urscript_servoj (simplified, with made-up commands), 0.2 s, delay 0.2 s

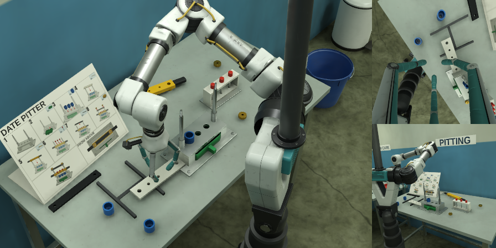R joints 120 14 -103 110 -68 81 -13, 358 59 203, 0 -7 -100, 23 -97 6, 48, tips 0 -30 199, 26 15 199, -26 15 199. Torso joints 299. Base. Camera -115 945 1503, 27 -62 -74, -92 -39 0
servoj([2.0971, 0.2528, -1.7967, 1.9151, -1.1919, 1.4053, -0.2331])
rq_move(185)
set_thumb([0.000, -0.030, 0.199])
set_index([0.026, 0.015, 0.199])
set_middle([-0.026, 0.015, 0.199])
set_torso([0.299])
set_base([0.000, 0.000, 0.0000])

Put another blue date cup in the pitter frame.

servoj([1.9690, 0.0035, -1.8909, 1.7386, -1.2726, 1.3159, -0.1257])
set_middle([-0.026, 0.016, 0.199])
